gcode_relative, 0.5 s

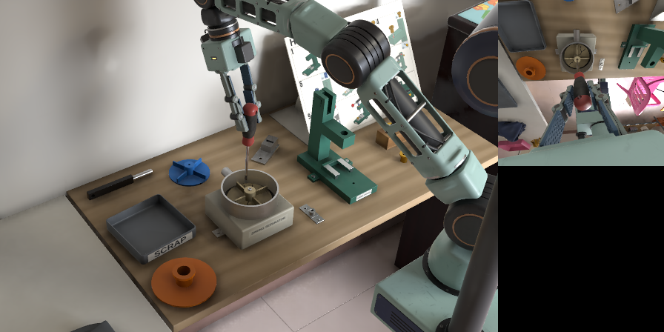R 525 143 1064, -35 -8 -93, 24 -97 -1, 32. Base. Camera -466 935 1949, 61 -49 -63, -61 -79 3

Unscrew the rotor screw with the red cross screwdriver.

G91 G1 X-9.8 Y0.2 Z-13.0 A-0.4 B0.3 C-0.1 S1.1
